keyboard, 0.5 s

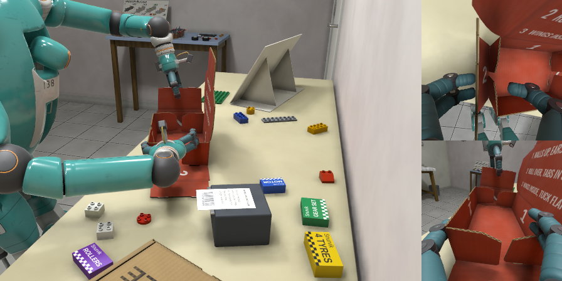R -106 421 963, -4 13 99, 98 -18 6, 118, tips 0 -69 145, 12 64 147, -12 67 146. L -100 382 1212, 28 93 -25, 5 -27 -96, 43, tips 0 31 129, 12 -29 131, -12 -30 130. Base. Camera 498, 0 40 92, 100 -1 0

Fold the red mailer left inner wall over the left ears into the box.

R> d1 f1 x15 thumb 0 -1 0 index 0 2 0 middle 0 1 0 L> d3 r19 s59 k4 q1 l3 x1
